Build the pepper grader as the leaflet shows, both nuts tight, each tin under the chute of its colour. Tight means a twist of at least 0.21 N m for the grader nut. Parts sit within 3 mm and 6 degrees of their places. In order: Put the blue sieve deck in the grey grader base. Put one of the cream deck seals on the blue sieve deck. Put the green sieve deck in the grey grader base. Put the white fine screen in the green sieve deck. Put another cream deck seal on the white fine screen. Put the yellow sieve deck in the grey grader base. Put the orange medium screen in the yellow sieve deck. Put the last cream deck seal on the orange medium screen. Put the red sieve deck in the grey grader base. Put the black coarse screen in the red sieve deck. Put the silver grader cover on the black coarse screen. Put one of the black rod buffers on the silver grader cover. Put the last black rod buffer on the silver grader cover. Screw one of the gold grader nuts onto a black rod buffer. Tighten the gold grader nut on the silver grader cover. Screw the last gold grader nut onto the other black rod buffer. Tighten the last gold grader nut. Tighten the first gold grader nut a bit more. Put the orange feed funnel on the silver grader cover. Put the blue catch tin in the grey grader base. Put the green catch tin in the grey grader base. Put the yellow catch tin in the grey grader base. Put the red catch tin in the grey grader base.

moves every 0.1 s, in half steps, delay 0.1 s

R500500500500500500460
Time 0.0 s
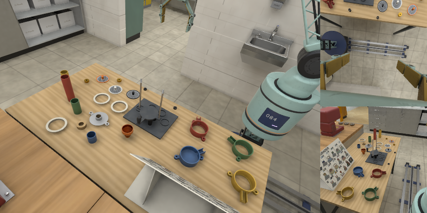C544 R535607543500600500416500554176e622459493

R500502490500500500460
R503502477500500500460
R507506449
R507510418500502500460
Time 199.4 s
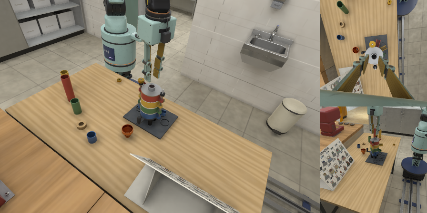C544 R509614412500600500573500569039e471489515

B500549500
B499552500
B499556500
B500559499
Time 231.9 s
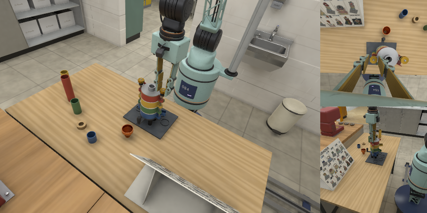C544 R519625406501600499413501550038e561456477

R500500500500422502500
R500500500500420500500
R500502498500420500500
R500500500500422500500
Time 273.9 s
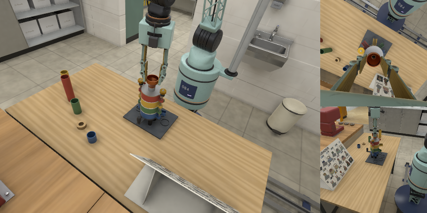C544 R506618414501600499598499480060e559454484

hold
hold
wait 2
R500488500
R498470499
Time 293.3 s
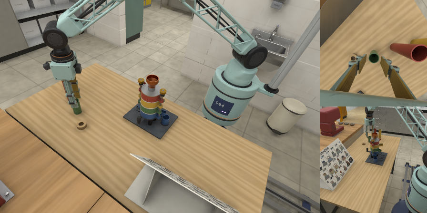C544 R409669420500600500486500599060e508525448

R500504500
hold
R500502500
hold
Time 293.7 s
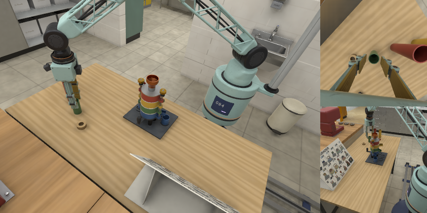C544 R409670420500600500486500599060e508526448

hold
R500500500500500500472
hold
hold
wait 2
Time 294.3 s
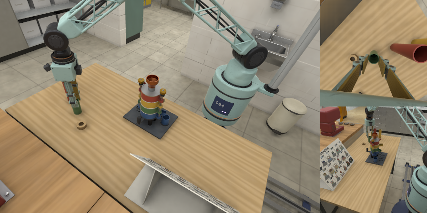C544 R409670420500600500486500599041e508526448

hold
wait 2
R502486501
R508470506500498500500
R524450523500496500500
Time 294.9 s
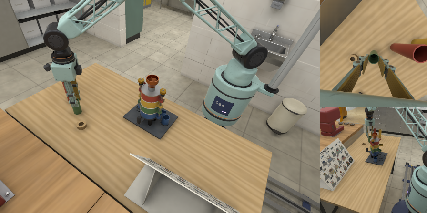C544 R410668421499600500485500599040e509523449

R545444543500494500500
R569454566500492498500
R585470581501490498500
R592482585501488496500
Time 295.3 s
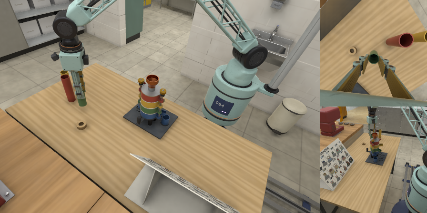C544 R421659431497600499480500598040e520506457

R597482582503488495500
R602484577503488493500
R608482567503486493500
R612480556503486495500
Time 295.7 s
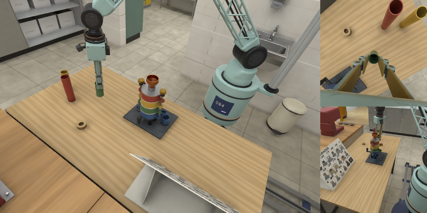C544 R442655448497600498471501596040e533490467

R618480546503486495500
R621480533503486493500
R622478523503486493500
R625478508503484493500
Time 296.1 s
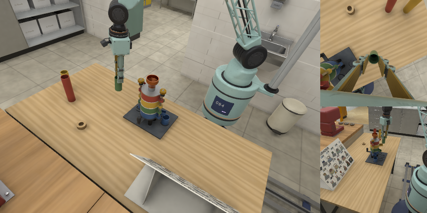C544 R467651458497600498461500592040e550477471

R626478495503484493500
R626480485503486493500
R624482479501486494500
R622486467501486494500
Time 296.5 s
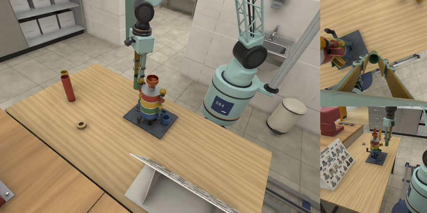C544 R494646457497600500451499587040e568466471

R617494456501486494500
R608518444499488494500
R599542440499488494500
R589554440499490494500
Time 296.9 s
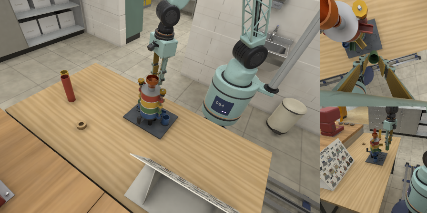C544 R519648447497600500443498582040e579462464

R578554447497492495500
R558550460497494495500
R537542473497496495500
R521532483
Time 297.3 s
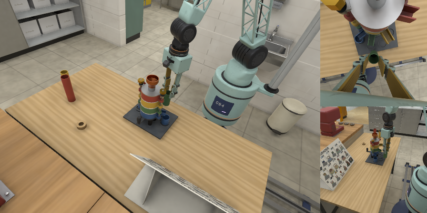C544 R534659437498600501439498579040e575465455

R510526491497498497500
R503516495
R500508500
R500504500
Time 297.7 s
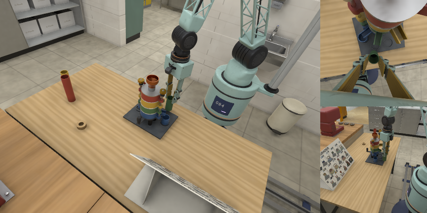C544 R536663436500600500438500578040e571467453

hold
hold
hold
R490502494
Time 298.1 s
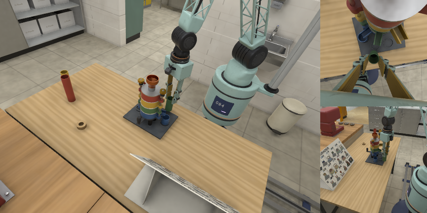C544 R536664436500600499438500578040e571468453

R483504488
R475504481500500500500
R473502480
R468502479499500502500
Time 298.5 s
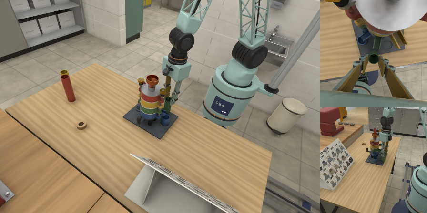C544 R532664433500600500438500578040e568469451

R471504480
R480506486
R490510492
R495510497
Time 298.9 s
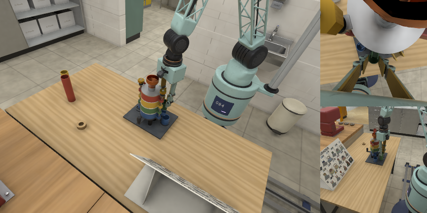C544 R527666429500600500438500578040e565471448

R500508500
hold
R500502500
hold
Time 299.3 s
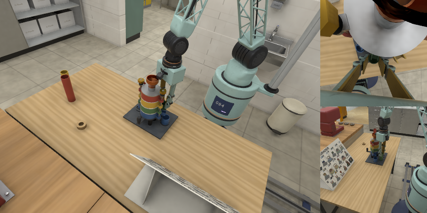C544 R526667429499600499438500578040e564472448

hold
R500500500500500500514
R500500500500500500510
hold
hold
